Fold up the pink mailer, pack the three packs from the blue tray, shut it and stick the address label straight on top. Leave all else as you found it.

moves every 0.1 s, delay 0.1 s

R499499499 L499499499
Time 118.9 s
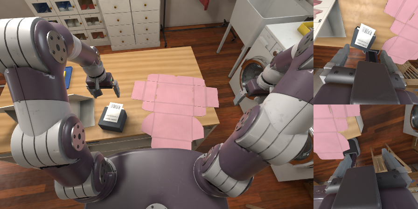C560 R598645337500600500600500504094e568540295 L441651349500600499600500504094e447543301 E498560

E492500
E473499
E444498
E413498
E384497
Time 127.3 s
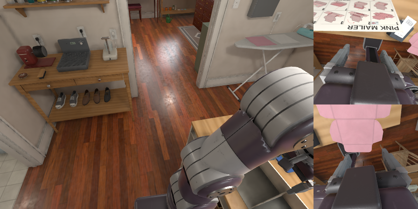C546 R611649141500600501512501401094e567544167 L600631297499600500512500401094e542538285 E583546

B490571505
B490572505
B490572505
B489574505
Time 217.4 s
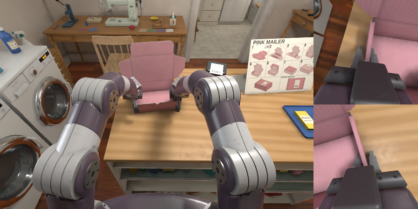C547 R529652406507582557600492500023e536565319 L465652404486583555599509512022e463565318 E500547

R501496501
R501494501
R501495501500502498506
hold
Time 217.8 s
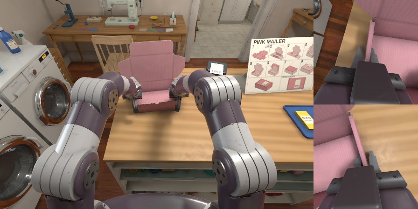C547 R528651405508583556600491500022e535564317 L464653403487583554599509511022e463565316 E500547

R501499502501501499500
L495512503502499502500
hold
R497499506500498500500 L493511504502497502500
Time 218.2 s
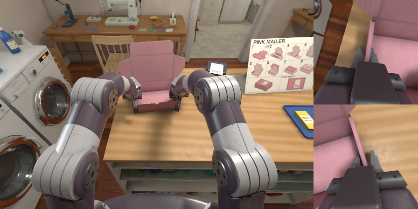C547 R529651405509582556600490499029e535564317 L464653403487583554599509511022e463565317 E500547

R494499511500495501500 L493511504502495502500
R494500513500494502500 L493511504502494502500
R495500512500494502492 L493511504502494502500
R499501508500497499500
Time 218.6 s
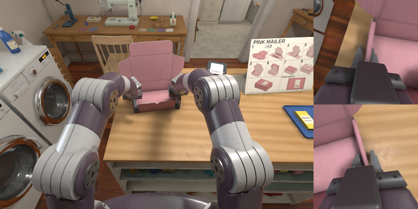C547 R527650409504582556600492505029e535565319 L464653403484583553598509516022e463565317 E500547

R503502505500501497500
R503502503
hold
hold
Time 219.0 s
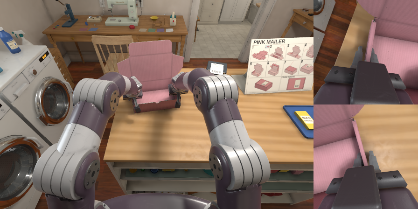C547 R527650410504582556599490507022e535566321 L464653404483583553598508519022e464566317 E500547

hold
hold
R502502501500498499500
R502503501500496499500
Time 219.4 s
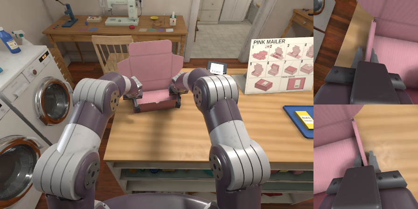C547 R527650410504582557599490507021e536566321 L464653404483583553598508518022e463566317 E500547

R502506501
R502509501
R502510502
R502511503
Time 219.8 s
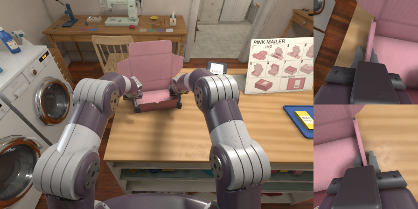C547 R527651411502582557599490511021e536566321 L464653404483583553598508518022e463566317 E500547

R502513503
R502514504
R502513504
hold
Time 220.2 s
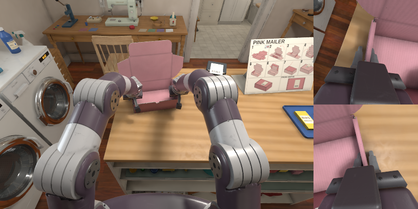C547 R527652411502582557599490511021e536567322 L464653404483583553598508519022e464566318 E500547

hold
R502511504 L495510504
hold
R500502502500500500500 L500502502500500500500
